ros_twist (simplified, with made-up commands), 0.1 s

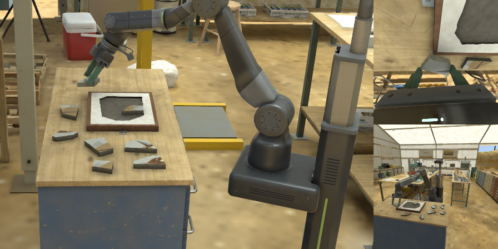R 747 -19 986, 44 28 -85, -54 84 0, 68. Base. Camera -173 1927 1770, 24 -88 -41, -95 -29 6

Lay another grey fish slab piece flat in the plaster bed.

twist: {linear: {x: -0.114, y: -0.006, z: 0.017}, angular: {x: 0.00, y: -0.01, z: -0.74}}
gripper: {position: 0.059}
cmd_vel: {linear: {x: 0.000, y: 0.000}, angular: {z: 0.00}}
